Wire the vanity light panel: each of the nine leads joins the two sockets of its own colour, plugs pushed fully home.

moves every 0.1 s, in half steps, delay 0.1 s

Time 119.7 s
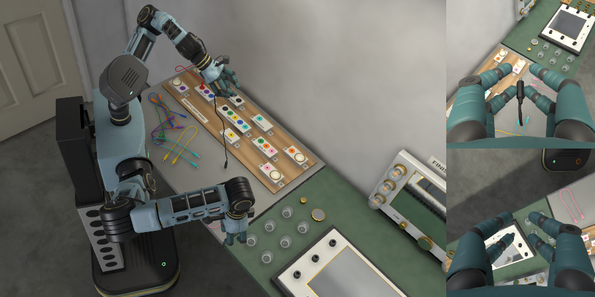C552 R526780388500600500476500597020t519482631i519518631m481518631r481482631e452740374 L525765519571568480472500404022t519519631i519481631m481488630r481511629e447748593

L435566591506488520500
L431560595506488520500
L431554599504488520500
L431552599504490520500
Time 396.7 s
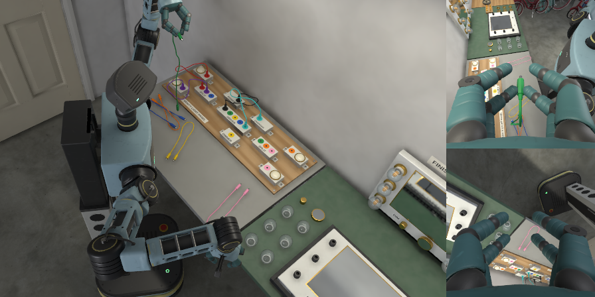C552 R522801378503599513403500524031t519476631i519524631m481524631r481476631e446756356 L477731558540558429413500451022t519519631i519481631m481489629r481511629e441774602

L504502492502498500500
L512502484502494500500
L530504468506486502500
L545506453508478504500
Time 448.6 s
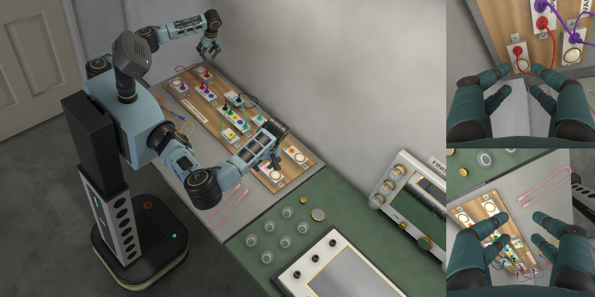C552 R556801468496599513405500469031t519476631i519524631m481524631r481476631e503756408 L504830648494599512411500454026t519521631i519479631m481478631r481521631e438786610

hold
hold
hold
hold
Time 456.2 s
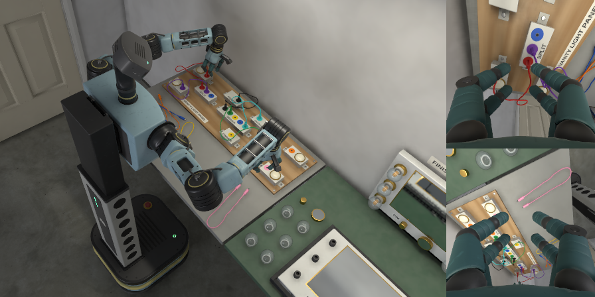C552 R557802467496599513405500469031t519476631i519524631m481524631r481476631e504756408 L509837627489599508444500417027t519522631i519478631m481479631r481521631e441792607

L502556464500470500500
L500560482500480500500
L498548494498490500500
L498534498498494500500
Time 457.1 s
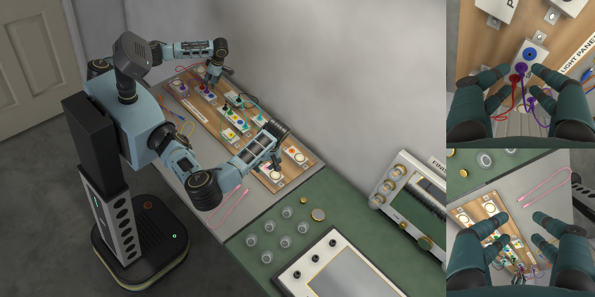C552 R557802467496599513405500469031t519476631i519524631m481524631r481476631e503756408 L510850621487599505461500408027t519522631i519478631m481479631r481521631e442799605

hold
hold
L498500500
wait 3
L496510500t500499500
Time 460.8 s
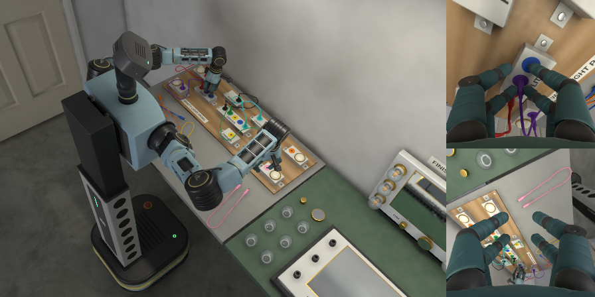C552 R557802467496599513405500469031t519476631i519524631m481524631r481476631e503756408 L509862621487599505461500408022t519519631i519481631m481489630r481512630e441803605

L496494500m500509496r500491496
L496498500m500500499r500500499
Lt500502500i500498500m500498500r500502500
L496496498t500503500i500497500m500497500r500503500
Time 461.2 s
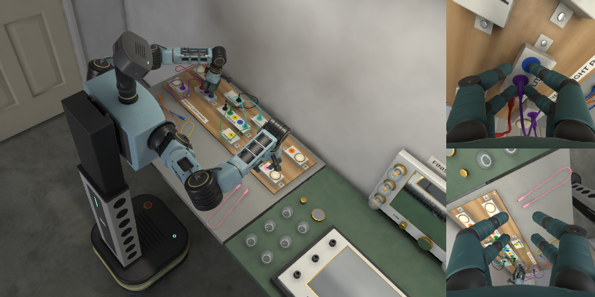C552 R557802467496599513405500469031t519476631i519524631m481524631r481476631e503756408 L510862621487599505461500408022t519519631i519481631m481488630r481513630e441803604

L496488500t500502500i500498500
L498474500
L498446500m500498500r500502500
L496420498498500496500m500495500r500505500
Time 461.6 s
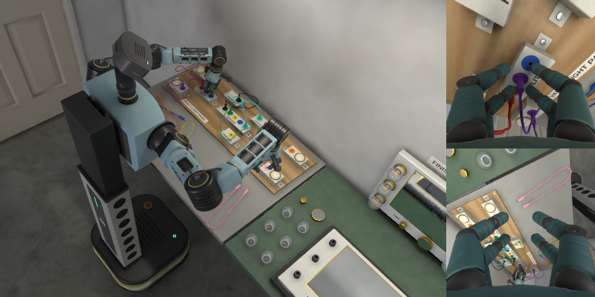C552 R557802467496599513405500469031t519476631i519524631m481524631r481476631e503756408 L509860621487599505461500408027t519522631i519479631m481485630r481515630e441803605

L492396496496502490500m500494501r500505501
L488386494492502482500
L486398492488504474500r500503501
L482416490484504468500
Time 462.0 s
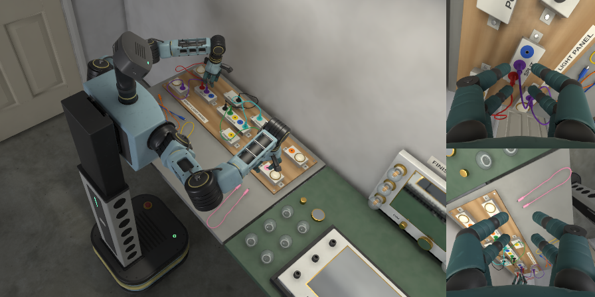C552 R557802467495599513405500469031t519476631i519524631m481524631r481476631e503756408 L509844620492600503460500408027t519522631i519479631m481480631r481519631e437798609

L480442488482504464500e430506535
L478460488480506460500e424514533
L476474486480506460500
L472484482480506460500
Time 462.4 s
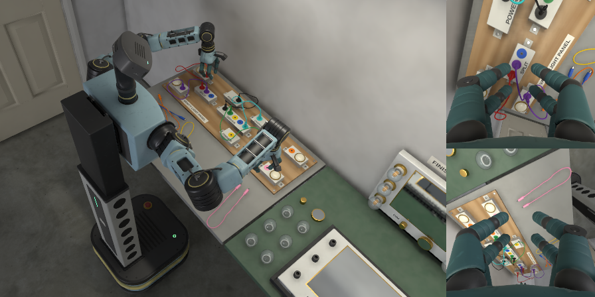C552 R557802467495599513405500469031t519476631i519524631m481524631r481476631e504756408 L507832618513599494457500410027t519522631i519479631m481479631r481521631e426798615

L464490476480506460500
L458492470480506460500
L448496465478504460500
L440500457478504462500
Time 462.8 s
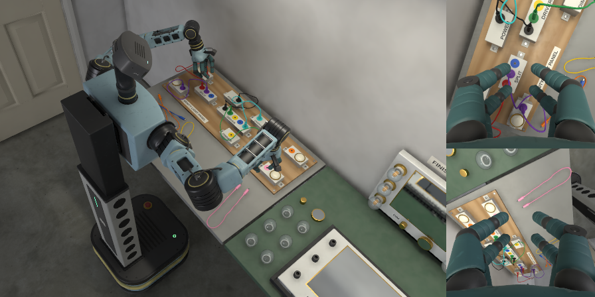C552 R557802467495599513405500469031t519476631i519524631m481524631r481476631e504756408 L502829614535592482454501411027t519522631i519479631m481479631r481521631e410804618

L427506445478506462500
L417512435478506462500
L409518427478506462500
L405524425478504464500
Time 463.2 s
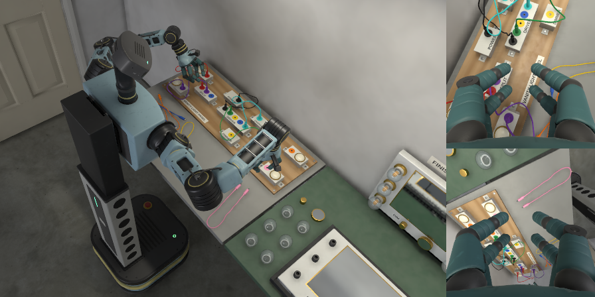C552 R557802467495599513405500469031t519476631i519524631m481524631r481476631e504756408 L492830605555578471452501412027t519522631i519479631m481479631r481521631e388808616

L407534425476506464500
L413544429476506462500
L427562441476504462500
L444578461478500462500
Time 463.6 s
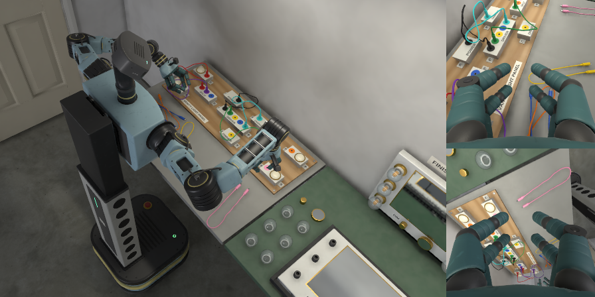C552 R556801467496599513405500469031t519476631i519524631m481524631r481476631e504756408 L475835590570557457448500414027t519522631i519479631m481479631r481521631e359790609

L462594484480498466500
L478600500482498468500
L490592506484500472500
L498576508488500478500
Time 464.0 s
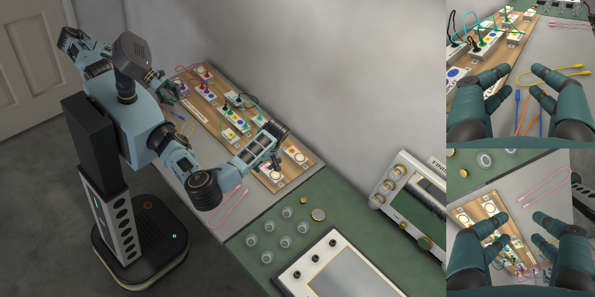C552 R557802467496599513405500469031t519476631i519524631m481524631r481476631e504756408 L469848587579538452449500414027t519522631i519479631m481479631r481521631e358791608

L502554506492500486500
L502536504496498492500
hold
hold
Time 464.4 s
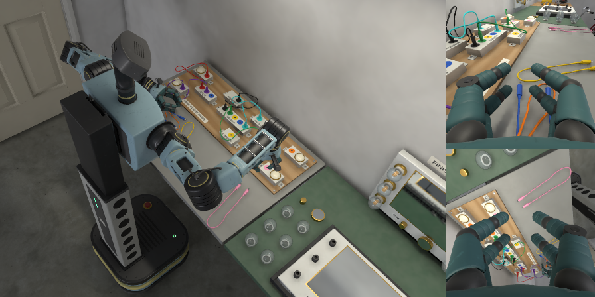C552 R557801467496599513405500469031t519476631i519524631m481524631r481476631e504756408 L469859588583526450449500414027t519522631i519479631m481479631r481521631e359805605

hold
hold
L506508496500502500500t500497499i500504499m500504499r500495499
L514516492t500489496i500516494m500517494r500483494
L520528488500504500500t500496499i500506499m500506498r500493498e514550486
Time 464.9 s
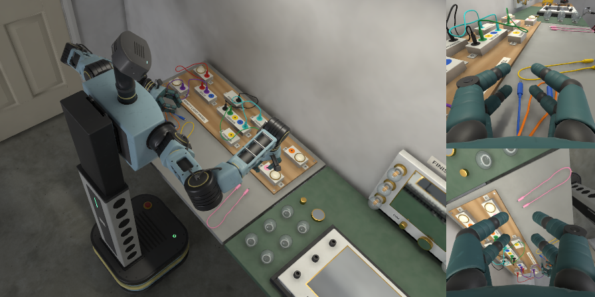C552 R557802467496599513405500469031t519476631i519524631m481524631r481476631e504756408 L470860588583526451449500414026t519521631i519479631m481480631r481521631e359807604

L524534486t500488496i500517494m500518493r500482493e516558480
L524538486500502500500t500500501i500501501m500501501r500499501e518560476
L520538488500502500500t500504502i500493503m500493503r500508503e520550480
L512532492t500507503m500489504r500511504
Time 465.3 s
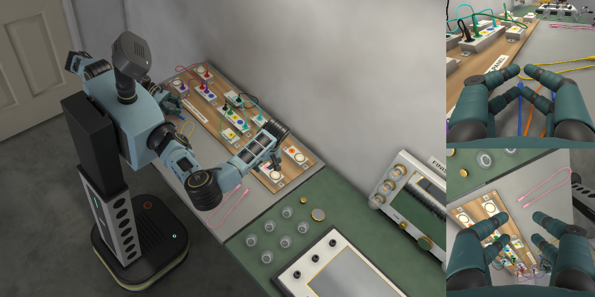C552 R557801467496599513405500469031t519476631i519524631m481524631r481476631e504756408 L474866586582526449447500415001t519511628i519493627m481493627r481507627e362816601

L506524496i500492503
hold
hold
hold
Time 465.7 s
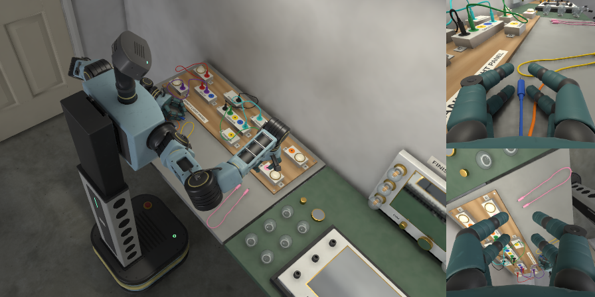C552 R557802467496599513405500469031t519476631i519524631m481524631r481476631e504756408 L476870585582526448447500415018t519517631i519483631m481483631r481517631e364821599

hold
L498502498
hold
Lr500502500
Lr500502501
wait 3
L500500500r500503501
Lm500500501
hold
L498500498
hold
hold
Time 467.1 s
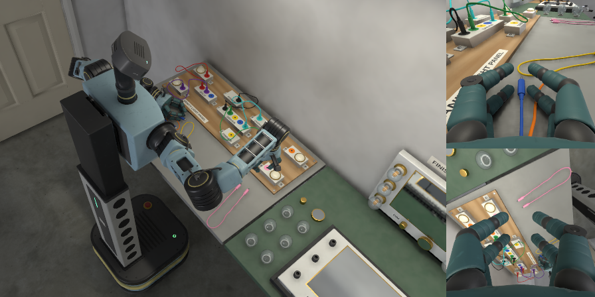C552 R557802467496599513405500469031t519476631i519524631m481524631r481476631e504756408 L476871585582526448447500415018t519518631i519483631m481482632r481517631e364821599

Lm500499500r500492500
Lm500504499r500482493
Lm500518493
L500500500r500485493
Lm500518493r500483491
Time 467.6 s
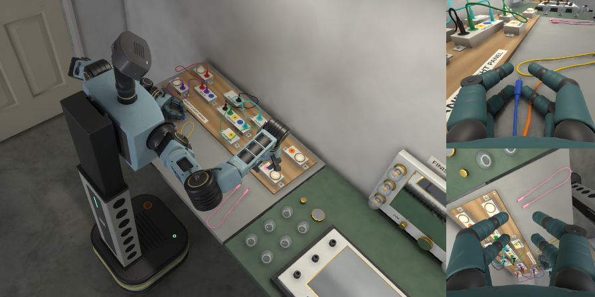C552 R557802467496599513405500469031t519476631i519524631m481524631r481476631e504756408 L476871585582526448447500415018t519518631i519483631m481485631r481508629e364821599

Lm500517492r500483491
Lm500517492
hold
Lr500484491
hold
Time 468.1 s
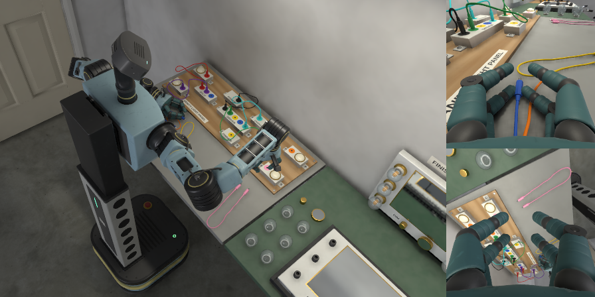C552 R557802467496599513405500469031t519476631i519524631m481524631r481476631e504756408 L476871585582526448447500415018t519518631i519483631m481486631r481508629e364821599

hold
L496490500502502500500
L492478498502504502500
L488458496504508504500
L484436492504510506500
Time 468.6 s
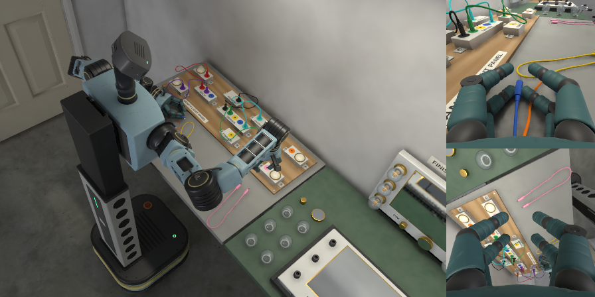C552 R557802467496599513405500469031t519476631i519524631m481524631r481476631e504756408 L475869585581527448446500416018t519518631i519483631m481486631r481508628e364820600

L486412486506514508500
L488394480506516508500
L496384472508518510500
L502382464508518510500
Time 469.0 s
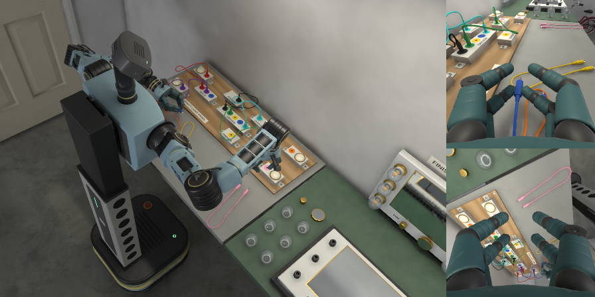C552 R557802467496599513405500469031t519476631i519524631m481524631r481476631e504756408 L473854583575533443439500421018t519518631i519483631m481486631r481508628e362808605

L510382460508518508500
L514384458506516508500
L517384456508516508500
L519384456508514508500
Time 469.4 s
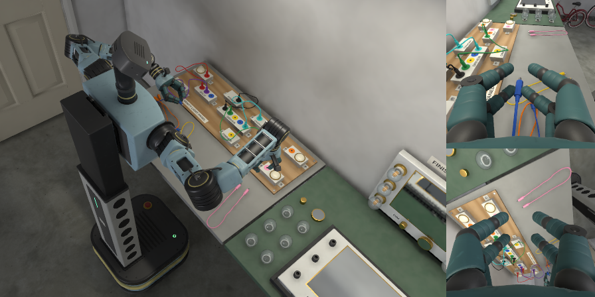C552 R557802467496599513405500469031t519476631i519524631m481524631r481476631e504756408 L475834576567540437432500427018t519518631i519483631m481486631r481508628e362799609

L520384458508512506500
L520382462506508506500
L520382464506504506500
L518380470506500506500e570502529
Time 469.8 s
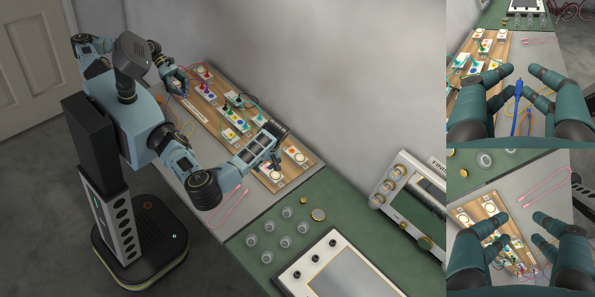C552 R557802467496599513405500469031t519476631i519524631m481524631r481476631e504756408 L478814569561546435427500432018t519518631i519483631m481486631r481508628e368800612

L518380474504498506500e574490531
L516378478504494506500
L514376484504490504500
L514376488504486504500
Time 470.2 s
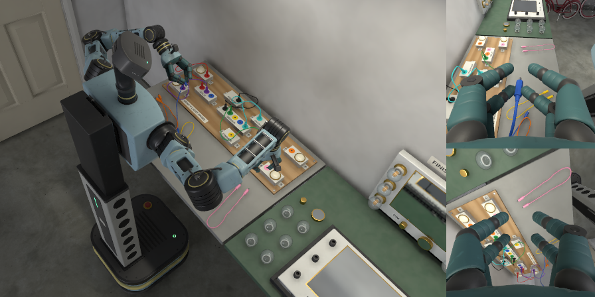C552 R557802467496599513405500469031t519476631i519524631m481524631r481476631e504756408 L482793564560551438428500430018t519518631i519483631m481486631r481508628e381799618

L512376490504484504500
L512376494504482504500
L512376496504482504500
L510376496504480504500
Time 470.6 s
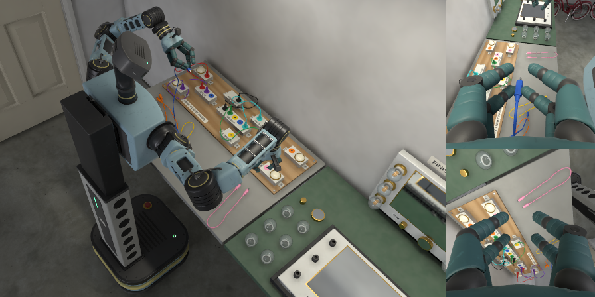C552 R557802467496599513405500469031t519476631i519524631m481524631r481476631e504756408 L485769563564556447436500423018t519518631i519483631m481486631r481508628e399788622

L510376496502480502500
L510376494502480502500
L510382496502482502500
L510388496504482504500
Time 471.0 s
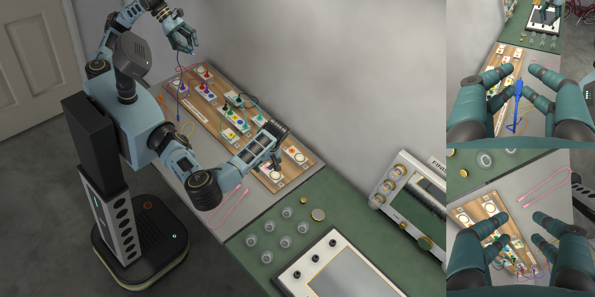C552 R557802467496599513405500469031t519476631i519524631m481524631r481476631e504756408 L487750563568558454444500417018t519518631i519483631m481486631r481508628e407777621

L508404496504484504500
L506422498502488502500
L502446498500490500500
L500464500500494500500
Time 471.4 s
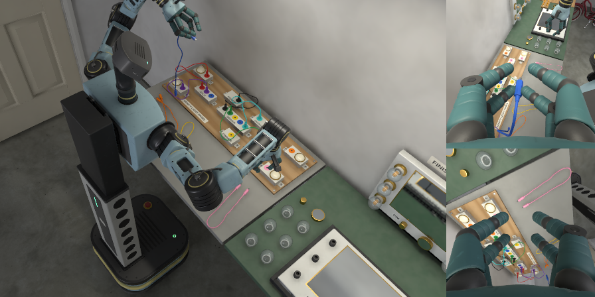C552 R557802467496599513405500469031t519476631i519524631m481524631r481476631e504756408 L489735563570561461452500413018t519518631i519483631m481486631r481508628e415762616

hold
hold
L496498500
hold
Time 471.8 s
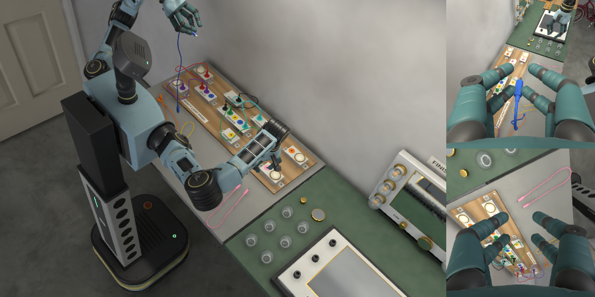C552 R557802467496599513405500469031t519476631i519524631m481524631r481476631e504756408 L489731563570561463453500412018t519518631i519483631m481486631r481508628e417759615

hold
hold
hold
hold
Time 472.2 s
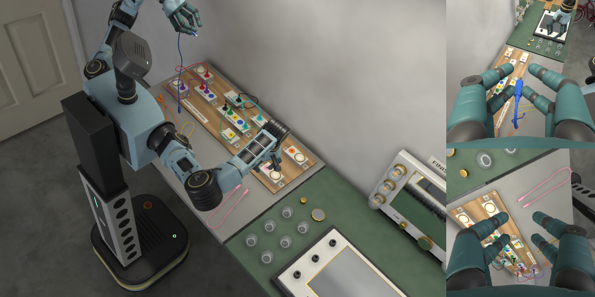C552 R557802467496599513405500469031t519476631i519524631m481524631r481476631e504756408 L489731563570561463453500412018t519518631i519483631m481486631r481508628e417759615

hold
hold
hold
hold
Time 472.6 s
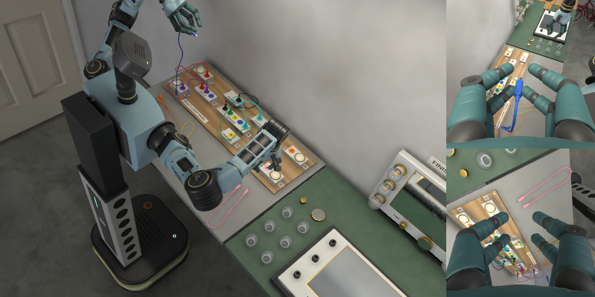C552 R557802467496599513405500469031t519476631i519524631m481524631r481476631e504756408 L489731563570561463453500412018t519518631i519483631m481486631r481508628e417759615

hold
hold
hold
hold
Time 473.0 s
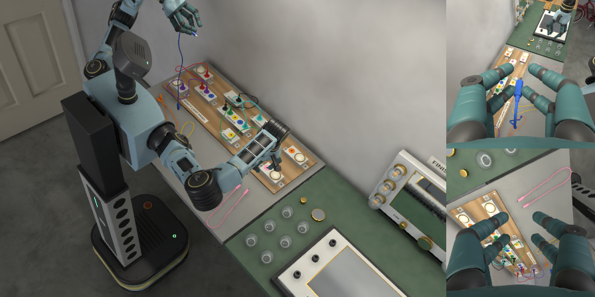C552 R557802467496599513405500469031t519476631i519524631m481524631r481476631e504756408 L489731563570561463453500412018t519518631i519483631m481486631r481508628e417759615

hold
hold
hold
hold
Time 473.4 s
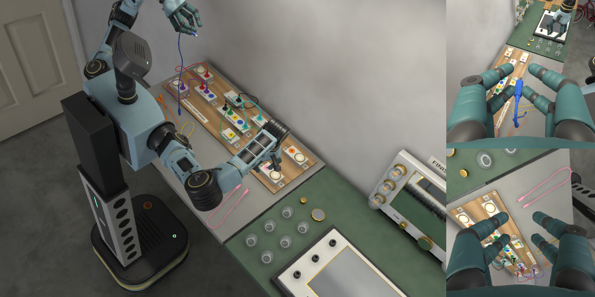C552 R557802467496599513405500469031t519476631i519524631m481524631r481476631e504756408 L489731563570561463453500412018t519518631i519483631m481486631r481508628e417759615

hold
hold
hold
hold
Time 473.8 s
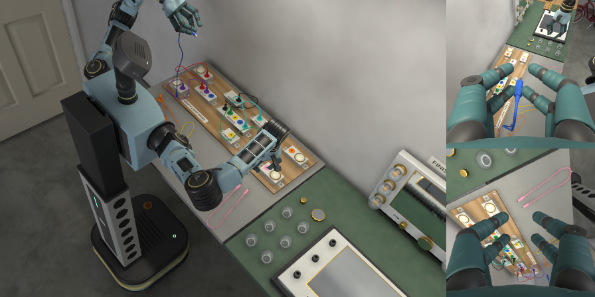C552 R557802467496599513405500469031t519476631i519524631m481524631r481476631e504756408 L489731563570561463453500412018t519518631i519483631m481486631r481508628e417759615

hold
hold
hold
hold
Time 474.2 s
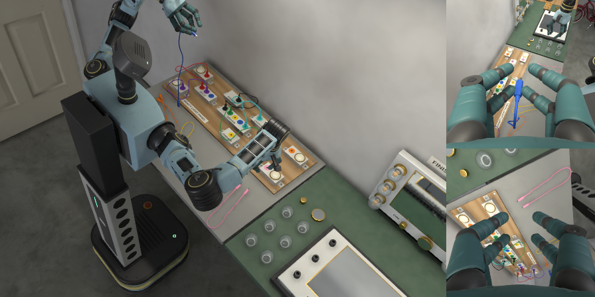C552 R557802467496599513405500469031t519476631i519524631m481524631r481476631e504756408 L489731563570561463453500412018t519518631i519483631m481486631r481508628e417759615

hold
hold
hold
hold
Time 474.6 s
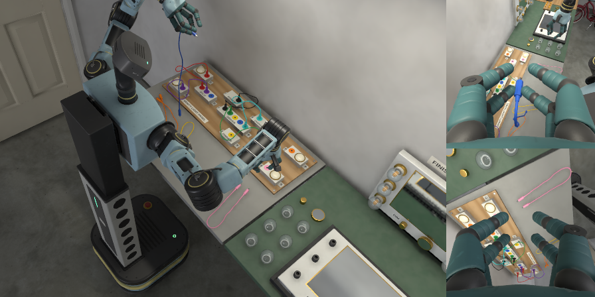C552 R557802467496599513405500469031t519476631i519524631m481524631r481476631e504756408 L489731563570561463453500412018t519518631i519483631m481486631r481508628e417759615

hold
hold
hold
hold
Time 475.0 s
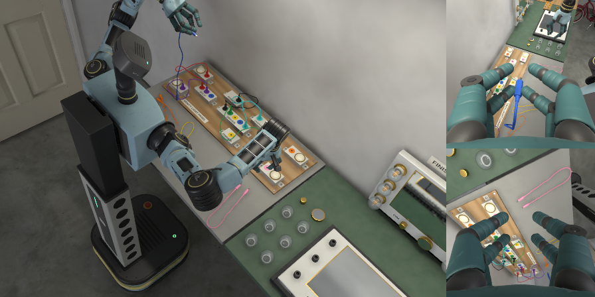C552 R557802467496599513405500469031t519476631i519524631m481524631r481476631e504756408 L489731563570561463453500412018t519518631i519483631m481486631r481508628e417759615

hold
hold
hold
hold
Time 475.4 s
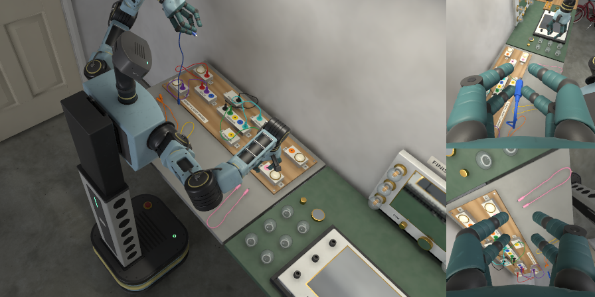C552 R557802467496599513405500469031t519476631i519524631m481524631r481476631e504756408 L489731563570561463453500412018t519518631i519483631m481486631r481508628e417759615

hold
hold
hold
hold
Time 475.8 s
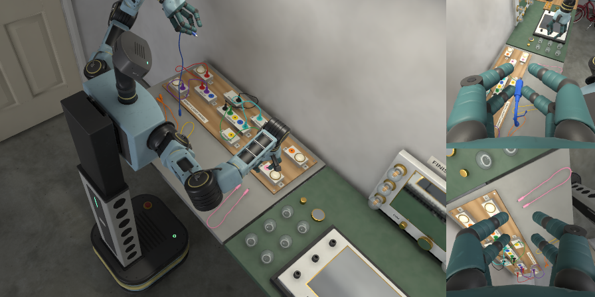C552 R557802467496599513405500469031t519476631i519524631m481524631r481476631e504756408 L489731563570561463453500412018t519518631i519483631m481486631r481508628e417759615

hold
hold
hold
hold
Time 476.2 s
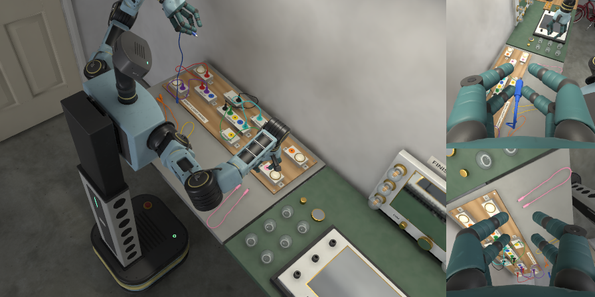C552 R557802467496599513405500469031t519476631i519524631m481524631r481476631e504756408 L489731563570561463453500412018t519518631i519483631m481486631r481508628e417759615

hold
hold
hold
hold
